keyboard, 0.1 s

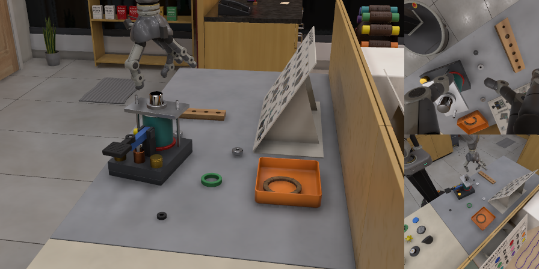R -142 433 1314, 2 100 2, 71 -3 70, 66, tips 0 -52 176, 30 125 157, 0 37 167, -30 124 157. Base. Camera 625, -1 42 91, 100 2 0

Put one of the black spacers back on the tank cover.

> a1 f20 w6 e4 x20 thumb 0 3 -4 middle 0 -4 0
